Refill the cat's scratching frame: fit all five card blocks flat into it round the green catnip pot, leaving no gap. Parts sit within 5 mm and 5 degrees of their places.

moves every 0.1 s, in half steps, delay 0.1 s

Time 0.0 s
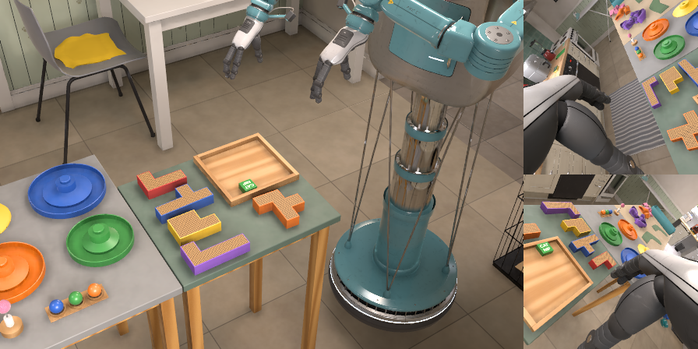C541 R490747645500600500432500426096t515488623i521606624m504606625e536704729 L543708563500600500568500574096t515512623i521394624m504394625e620671541

hold
B500499503
B500496509
B501493518
B502489528
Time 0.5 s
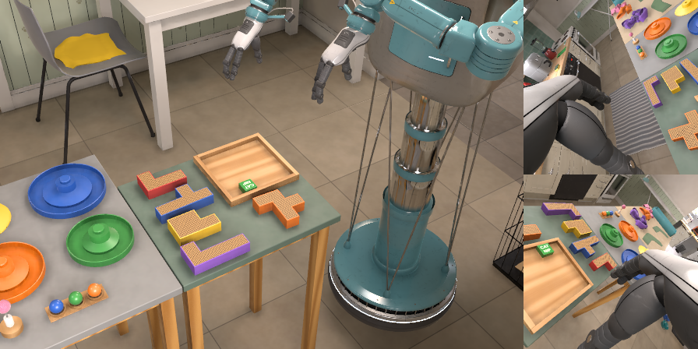C541 R490747643500600500434500425096t515488623i521606624m504606625e535704729 L543708562500600500566500575096t515512623i521394624m504394625e621671541

B502486537
B502483545
B503480552
B504477559
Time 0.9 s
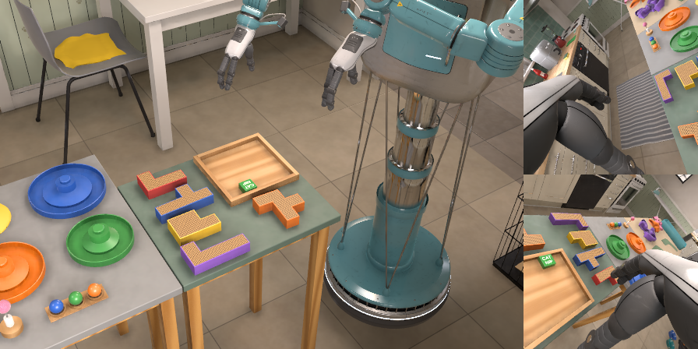C541 R485747628500600500445500417096t515488623i521606624m504606625e517704718 L549708555500600500555500583096t515512623i521394624m504394625e629671546

B504474565
B505472571
B505471575
B505470578
